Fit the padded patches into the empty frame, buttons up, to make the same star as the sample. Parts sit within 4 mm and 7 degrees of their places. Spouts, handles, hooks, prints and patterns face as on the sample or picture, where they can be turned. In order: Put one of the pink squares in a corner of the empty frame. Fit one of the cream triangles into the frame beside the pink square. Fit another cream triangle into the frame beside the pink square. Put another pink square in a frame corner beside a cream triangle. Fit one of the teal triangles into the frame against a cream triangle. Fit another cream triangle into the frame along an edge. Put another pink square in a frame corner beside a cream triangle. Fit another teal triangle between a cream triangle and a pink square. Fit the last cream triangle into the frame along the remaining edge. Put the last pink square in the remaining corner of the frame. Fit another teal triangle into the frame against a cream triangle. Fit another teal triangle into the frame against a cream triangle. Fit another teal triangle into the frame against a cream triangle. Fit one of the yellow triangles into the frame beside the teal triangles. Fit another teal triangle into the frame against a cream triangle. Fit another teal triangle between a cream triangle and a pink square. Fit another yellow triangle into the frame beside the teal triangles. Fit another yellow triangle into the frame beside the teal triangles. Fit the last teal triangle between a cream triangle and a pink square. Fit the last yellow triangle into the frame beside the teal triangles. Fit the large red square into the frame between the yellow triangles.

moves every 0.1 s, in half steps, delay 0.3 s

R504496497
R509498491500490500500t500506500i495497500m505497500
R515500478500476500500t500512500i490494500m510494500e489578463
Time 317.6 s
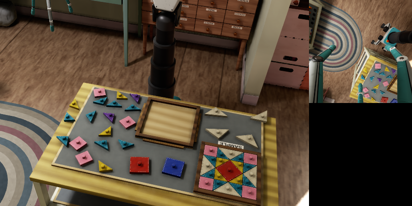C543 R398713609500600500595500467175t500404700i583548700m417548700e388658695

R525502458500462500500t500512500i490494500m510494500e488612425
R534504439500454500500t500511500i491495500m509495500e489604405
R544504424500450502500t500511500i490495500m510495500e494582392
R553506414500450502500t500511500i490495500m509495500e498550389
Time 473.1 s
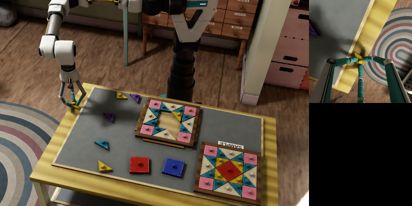C543 R422788552500600500405500532020t500484699i514508699m486508699e414700640

Rt500506500i496498500
Rt500506500i495497500m506496499
Rt500507499i495497500m507496499
Rt500504499i494497499
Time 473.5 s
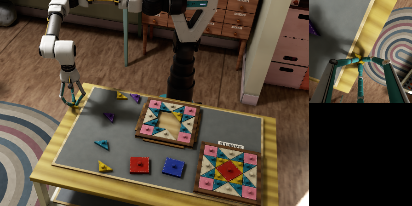C543 R422788552500600500405500532013t500489700i511506700m488507701e414700640

Rt500502499i493496499m503498499
hold
Ri493495499
Rt500506498i494496497m508495497
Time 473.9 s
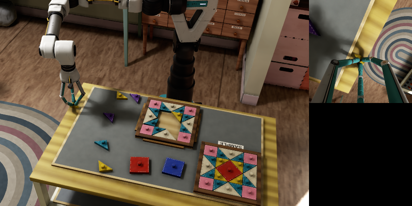C543 R422788552500600500405500532010t500490701i509506701m489507701e414700640

Rt500511496i487492494m515492494
Rt500516494i481489491m521488491
Rt500517494i480488491m521488491
R502496502
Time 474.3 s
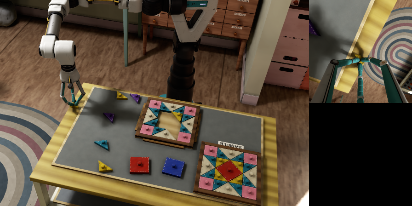C543 R422788552500600500405500532007t500491700i507505701m489506700e414700640

R500488502t500515494
R502474502500502500500
R514452500500516500500
R534434498500530500500
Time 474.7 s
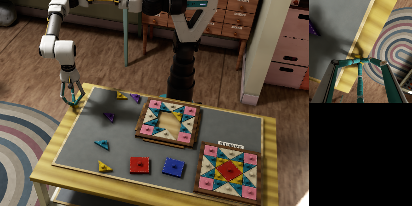C543 R422788552500600500405500532004t500493699i506504700m490504700e414700640

R570428493500542500500i482488491
R603434486500548500500
R631452483500550500500
R644468479500550500500
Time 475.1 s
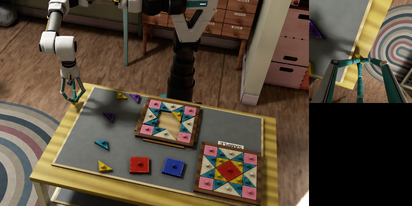C543 R425781552500600500408500540004t500493699i505505700m490504700e414699640

R651484480500550500500
R655492480500550500500
R655496480500552500500
R655496480500552500500
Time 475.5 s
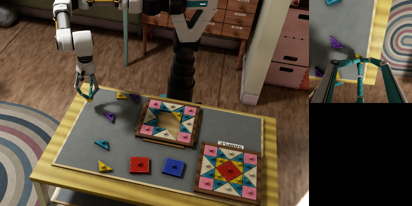C543 R444774549500600500422500563004t500493699i505505700m490504700e414701634

R655496480500552498500
R655496480500550498500e537530386
R653498480500550498500e543526385
R653498480500552500500
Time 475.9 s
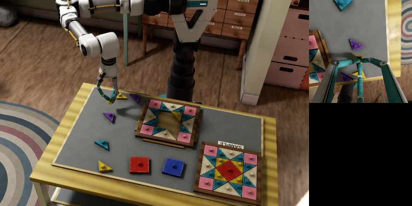C543 R468774545499600500442499582004t500493699i505505700m490504700e417705619

R653498480500552500500
R653500480500552500500
R651506480500550498500
R645512481500550498500
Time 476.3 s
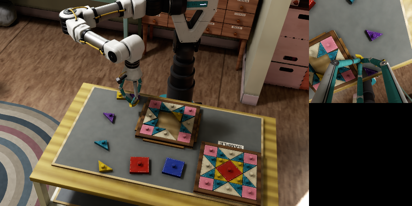C543 R492774542500600500467500594004t500493699i505505700m490503700e423710600

R617520487500552498500
R588524490500550500500
R550524497500538500500
R524520499
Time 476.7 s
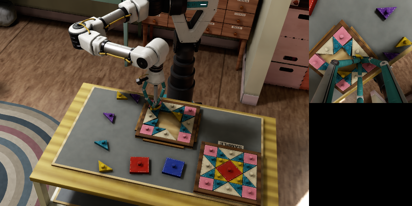C543 R518776538500600500497500600004t500493699i505506700m490503700e440716577

R508512501500510498500
hold
R500500502498502500500
hold
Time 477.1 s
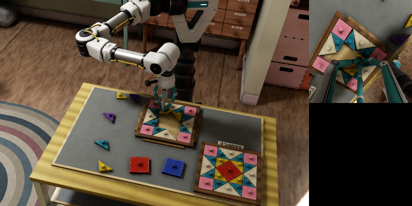C543 R524779537500600501513499599004t500493699i505506700m490503700e444718573

hold
hold
R501506504500498500500
R499516506500494500500
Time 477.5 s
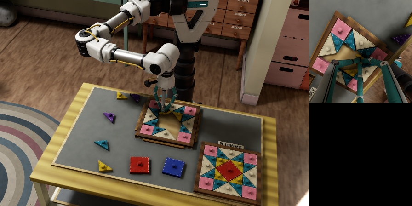C543 R524780537500600500515500599004t500493699i505506700m490503700e444719573

R499522506
R499520506
R499512506
R499506506
R499502506
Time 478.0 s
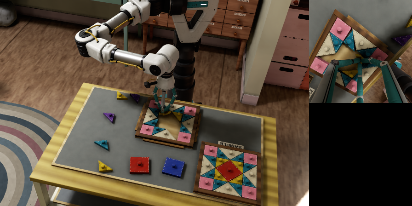C543 R523782537501600500512500599004t500493699i505506700m490503700e443720574

hold
R503500504
hold
hold
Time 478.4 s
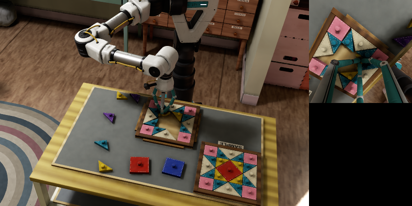C543 R523784538501600500512500599004t500493699i505506700m490503700e443720575

Rt500512495i485488492m518492492
Rt500503498i495494496m509498496
Rt500493500i506501499m499503499
Rt500490501i510503500m495506500
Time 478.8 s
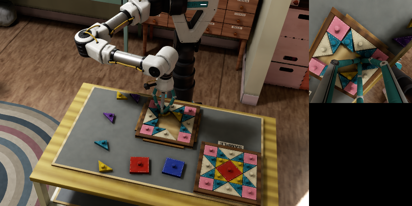C543 R523784538501600500512500599004t500493699i505506700m490503700e443720575

Rt500491501i510504500m495506500
Ri506503500m496504500
Rt500499500i501501500
Rm501500500
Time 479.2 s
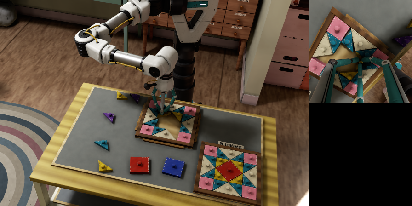C543 R523784538501600500512500599014t500486699i510506699m488506699e443720575

R500490502m501499500
R500480502t500501500
R489466509500502500500
R469458522500508500500e468474530
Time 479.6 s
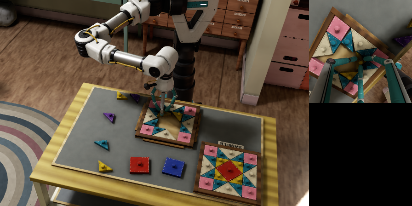C543 R523784538501600500512500599024t500482700i515509699m484510699e443720575

R440458538500512500500
R412464552500516500500
R395474564500516500500
R386484569500518502500
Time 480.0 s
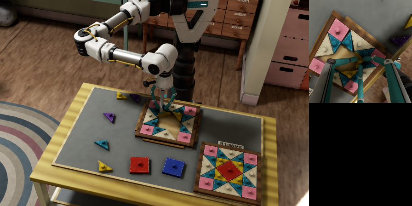C543 R522780539501600500513500599022t500483700i515509699m485509699e441719576

R382490572500516502500
R382496572502516502500
R382502572502516502500
R384512572502518500500
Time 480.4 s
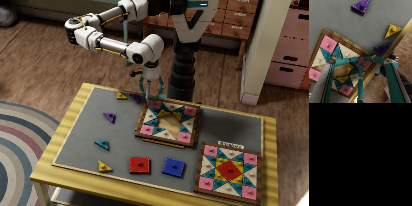C543 R506776548501600500522500598022t500483700i515509699m485509699e429714591

R394524566500518502500
R413538556500518502500
R439544540500516502500
R467542523500512500500
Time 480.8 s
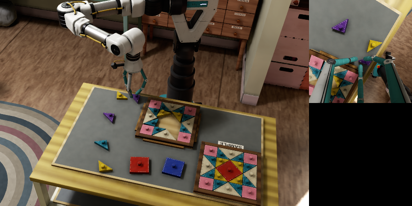C543 R487776558500600500531500595022t500483700i515509699m485509699e418708614

R487532510500508500500
R497522504
R502512502
hold
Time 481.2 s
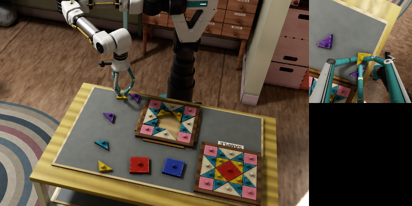C543 R475783566500600500539500592022t500483700i515509699m485509699e415702630

hold
hold
Rt500503500i498498500m502499500
Rt500506500i496497500m504498500
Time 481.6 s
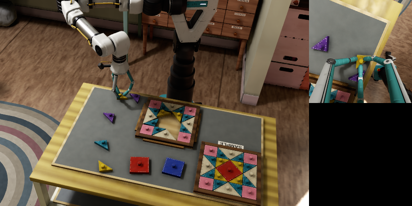C543 R475786566500600500541500591022t500483700i515509699m485509699e415702630

hold
Rt500506500i496497500m504498500
Rt500506500i495497500m504497500
Rt500507500m505497500
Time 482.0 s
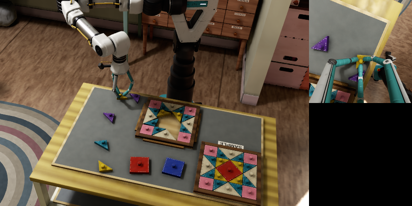C543 R475786566500600500541500591017t500486700i513508700m487508699e415702630

Rt500508499i494496499m505497500
Rt500509499i493496499m506497500
Rt500503499i493495499m507496499
Ri497497498m508495498
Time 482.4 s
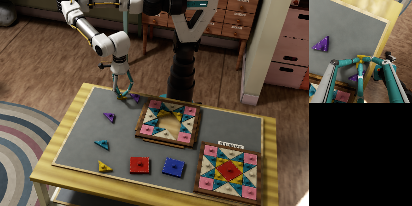C543 R475786566500600500541500591012t500490701i512508701m488507700e415702630

Rt500509497i493494497m508495497
Rt500515495i486491494m514492494
Rt500520493i480487491m519489491
Rt500519492i479487490m520488490
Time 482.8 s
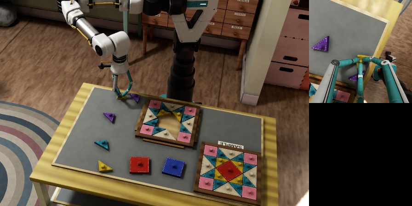C543 R475786566500600500541500591010t500491701i511507701m490505701e415702630

R502498502
R502488502t500517493
R504476501
R513456492500504500500
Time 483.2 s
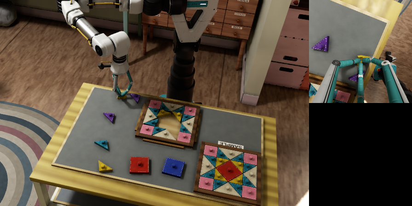C543 R475786566500600500541500591004t500495700i507508700m492506700e415702630

R527442478500510500500
R554438451500512500500
R577446427500514500500
R597462411500514500500e539542354
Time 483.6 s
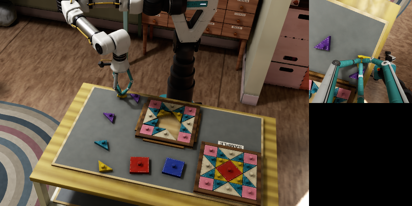C543 R476782565500600500542500591004t500495700i507509700m492506700e415702630

R606476401500514500500
R610486399500514502500
R612492399500514502500
R612496399498516500500
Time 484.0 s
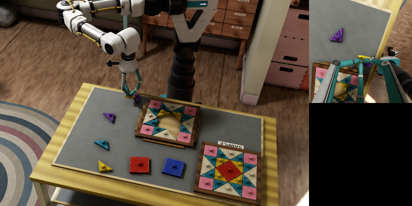C543 R487775554501600501548499588004t500495700i507509700m492506700e418708614

R612500399498516500500
R608506401498516500500
R603514406498514500500
R583520425498514500500i483485492
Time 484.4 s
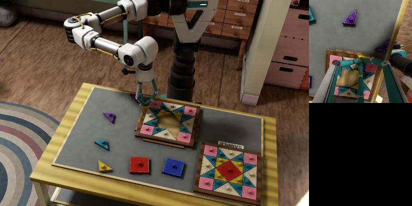C543 R504774538500600501555499583004t500495700i507509700m492505700e430713589

R560524448498514500500
R535522471
R517520488
hold
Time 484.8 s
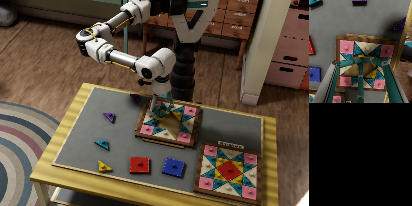C543 R519776523500600501562499579004t500495700i507508700m492505700e445717572

R502506502
hold
hold
hold
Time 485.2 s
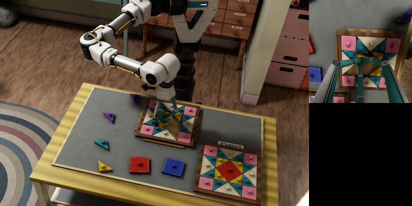C543 R522779520500600501564500576004t500495700i507508700m492505700e449719568

hold
R504506501
R504516501
R502520502
R498518500
R492512499
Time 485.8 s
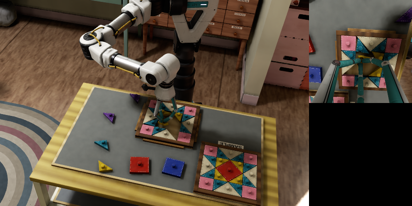C543 R522780520500600500564500576004t500495700i507508700m492505700e449719569

R488506498
R490504497
R492500499
hold
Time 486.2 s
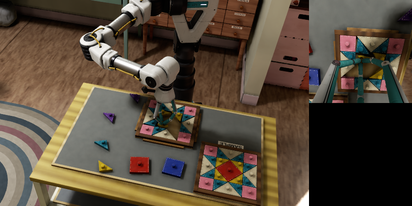C543 R522783520500600500564500577004t500495700i507508700m492505700e449720569

hold
hold
hold
Rt500514494i485487493m517489492
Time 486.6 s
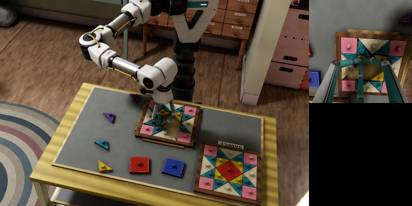C543 R520784520500600500564500576004t500495700i507508700m492505700e448720570

Rt500503497i494492496m508495495
Rt500492499i504498499m497501498
Rt500489500i508500500m494504500
Rt500490500i508502500m494504500
Rm495504500
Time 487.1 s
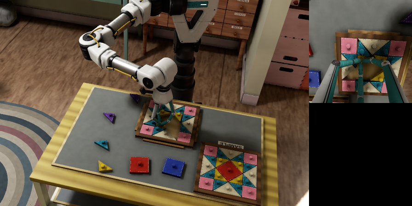C543 R520784520500600500564500576005t500494700i507508700m491505700e448720570

Rt500499500i502501500m498501500
Ri499500500
R502494502
R502486502m501499500
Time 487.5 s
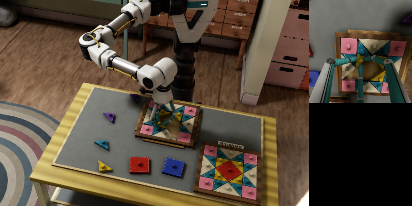C543 R520784520500600500564500576023t500482699i516509699m485509699e448720570

R498476500500492500500
R490468497500476500500
R472464490500462500500
R449464480500452500500
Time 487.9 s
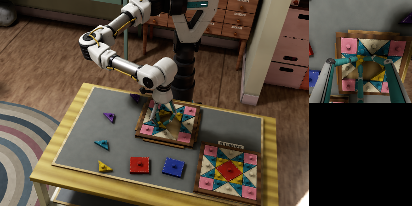C543 R520783520500600500564500577022t500482699i515509699m485509699e448720570

R430468471500448500500
R415476467500448500500e466476531
R408482464500448500500
R406488462500448500500
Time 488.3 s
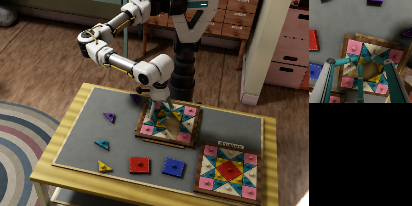C543 R515778517500600500548500588022t500482699i515509699m485508699e446718571

R404494460498448500500
R404496460498448500500
R404498460498446500500
R404496462498446500500
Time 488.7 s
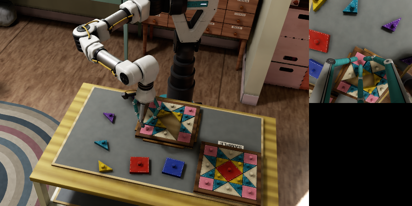C543 R499776511500600501518499598022t500482699i515509699m485508699e440714576

R404498462498446502500
R404500462498448502500
R404504462500448502500
R406510462500448500500
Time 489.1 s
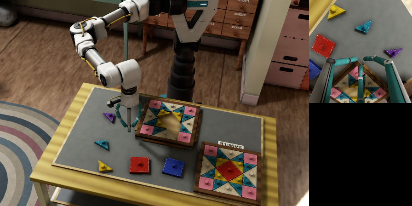C543 R484776504500600501489500599022t500482699i515509699m485508699e437713579

R412520463500446500500
R423530468498446500500
R443536477498446500500
R464536489498448500500
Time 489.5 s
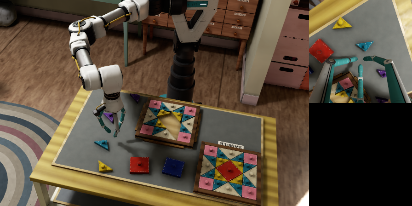C543 R470777498500600501465499594022t500482699i515509699m485508699e437713580

R483532496498452502500
R496524501498460502500
R500516502498470502500
R502510502
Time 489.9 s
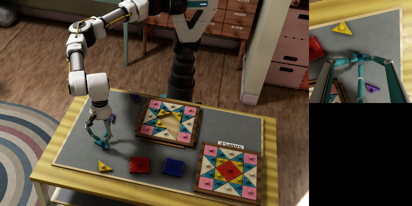C543 R461783494500600501437500578022t500482699i515509699m485508699e437714580

R503506504500492500500
hold
hold
R502498502
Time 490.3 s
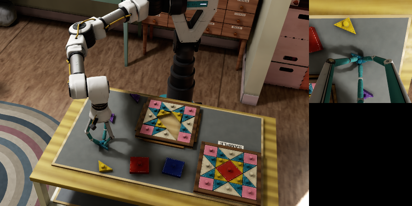C543 R460786494499600500428500569022t500482699i515509699m485508699e437715581

hold
hold
Rt500502500i498499500m502499500
Rt500504500i496498500m504498500
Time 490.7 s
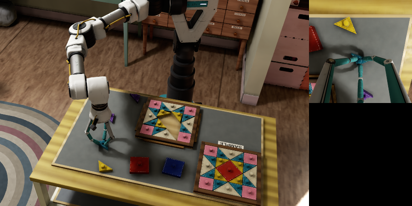C543 R460786494500600500427500569022t500483699i515509699m485508699e437715581

Rt500504500
Rt500505500i496497500m504498500
Rt500505500i495497500m504497500
Rt500505500i495497500m505497500
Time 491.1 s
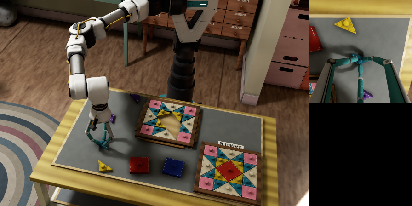C543 R460786494500600500427500569018t500485699i513508700m487508699e437715580

Rt500506499i494496499m505497499
Rt500507499i494495499m506496499
Rt500502499i494495499m506496499
Ri494495499m506496499
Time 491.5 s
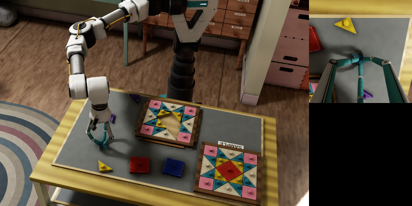C543 R460786494500600500427500569013t500487700i511507701m489506700e437715580

Ri497497498m507496498
Rt500502499m504498498
Rt500507498i490494496m510495496
Rt500513496i483490493m516492493
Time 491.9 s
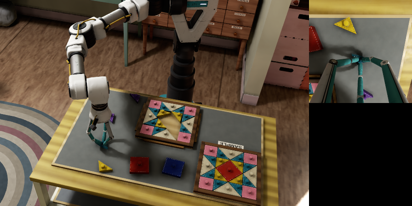C543 R460786494500600500427500569011t500487700i509506701m490505701e437715580

R502496502t500517494i479487491m521489491
R502488502t500515494
R504476503
R517458506500506500500
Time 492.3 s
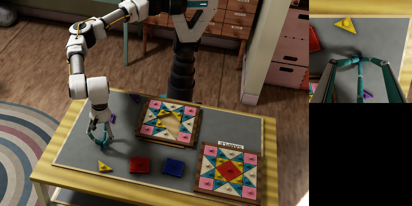C543 R460786494500600500427500569006t500489699i507505700m491504700e437715580

R536442509500512500500
R571438517500518500500
R602444525500518500500
R629460531500520500500
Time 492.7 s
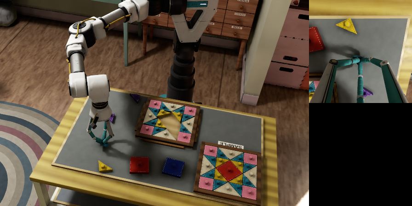C543 R461783494500600500428500570005t500491698i506505700m492504700e437714580

R640474534500520500500e525500473
R646486535500520500500e532504466
R646492537502520500500e537504461
R648496537502518500500
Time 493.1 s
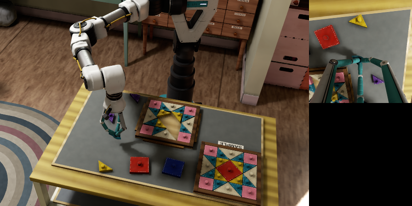C543 R477775498500600500436500577005t500491698i506505700m492504700e438712578

R646498537502520500500
R648498535500520500500
R646500535500520498500
R644506536500518498500
